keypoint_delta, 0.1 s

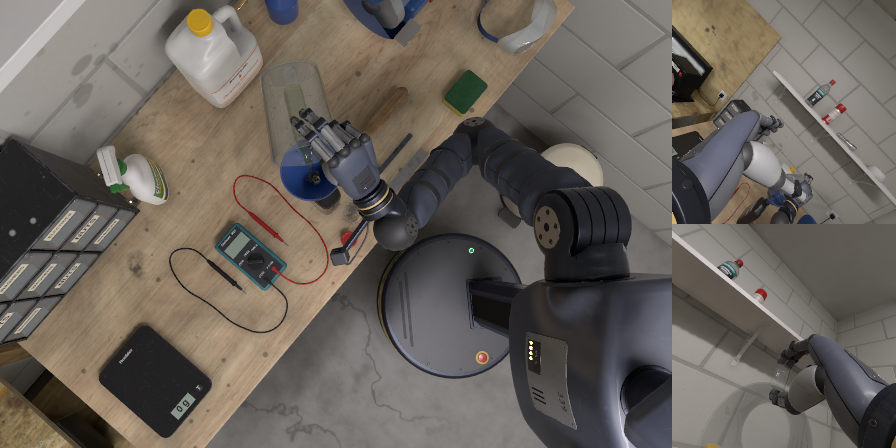R -41 741 196, -68 13 72, -3 -99 15, 39, tips 15 19 124, 23 73 125, 6 74 125, -10 43 55, -22 42 51. L 97 508 -250, -14 8 99, 99 7 14, 96, tips 15 12 123, 21 -106 124, 4 -106 125, -13 -107 122, -28 -104 102. Camera 1198, 1 100 7, 100 -1 0

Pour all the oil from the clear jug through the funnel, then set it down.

R501501497499481503501510497t502533490i498484496m500484494r500500500l501499500 L500500500
